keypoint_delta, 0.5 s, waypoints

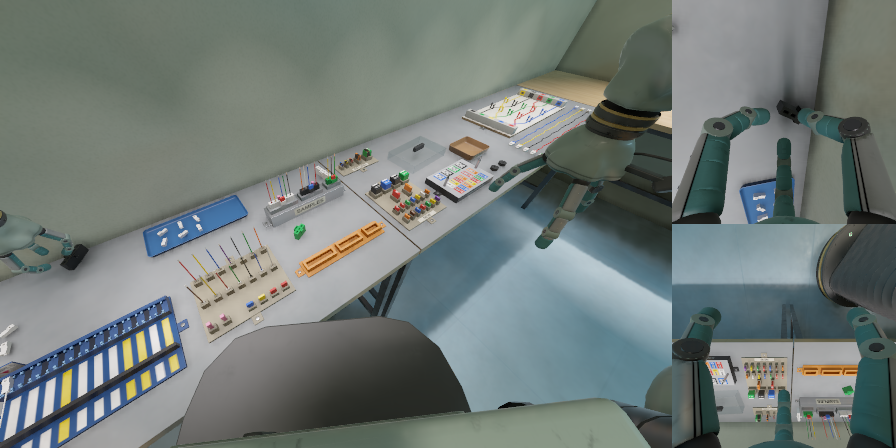R 371 297 304, 0 100 0, -100 0 -9, 142, tips 0 -82 147, 71 41 147, -71 41 147. L -726 492 332, -16 98 13, -90 -20 39, 37, tips 0 27 146, 23 -13 147, -23 -13 147. Base. Camera 564, 0 74 67, 100 0 0

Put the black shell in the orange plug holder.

R500500500 L493544507496499502504501499t500500500i500500500m500500500 B500500500
